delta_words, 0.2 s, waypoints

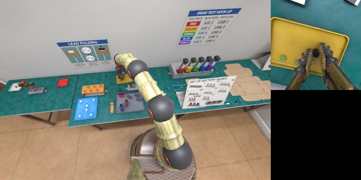R -144 896 681, 0 100 0, -89 0 -46, 17. Base. Camera 930, 0 86 51, 100 0 0

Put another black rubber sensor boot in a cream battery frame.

R up 5 close 2 B500500500
